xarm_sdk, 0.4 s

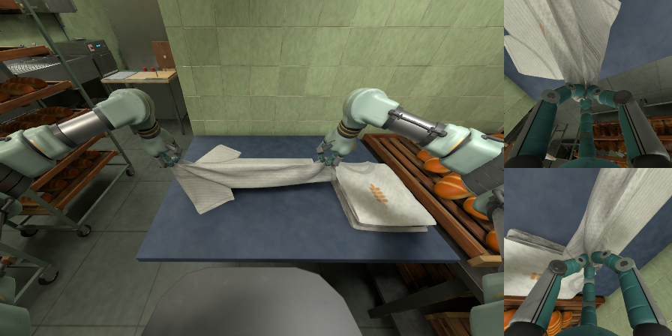R 581 -277 198, 24 0 -97, 97 0 24, 4, tips 0 -4 147, 11 7 147, -10 8 147. L 579 294 198, 25 0 -97, -97 0 -25, 4, tips 0 8 146, 10 -7 146, -6 -8 146. Base. Head 0 42. Camera 110 0 595, 74 0 -67, 0 -100 0
right.set_servo_cartesian([581.0, -277.3, 198.2, 165.9, 0.0, 90.1])
right.set_gripper_position(25)
right.move_thumb(0.0, -4.1, 146.9)
right.move_index(11.0, 7.4, 146.8)
right.move_middle(-9.9, 8.4, 146.8)
left.set_servo_cartesian([578.8, 294.5, 197.9, -165.7, -0.1, -89.7])
left.set_gripper_position(23)
left.move_thumb(0.0, 7.5, 146.0)
left.move_index(10.2, -7.2, 145.5)
left.move_middle(-6.2, -7.7, 146.4)
base.move(0.0, 0.0, 0.0)
head.move(0.0, 42.1)

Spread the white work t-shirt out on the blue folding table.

right.set_servo_cartesian([564.8, -277.6, 231.2, 163.5, 0.0, 90.2])
right.set_gripper_position(249)
right.move_thumb(0.0, 28.0, 122.0)
right.move_index(-24.9, -14.6, 112.9)
right.move_middle(26.1, -15.6, 112.8)
left.set_servo_cartesian([562.2, 293.7, 231.1, -163.5, -0.1, -89.7])
left.set_gripper_position(229)
left.move_thumb(0.0, -22.2, 124.3)
left.move_index(-23.4, 13.1, 114.2)
left.move_middle(28.1, 16.4, 111.6)
base.move(-0.1, 0.2, 0.0)
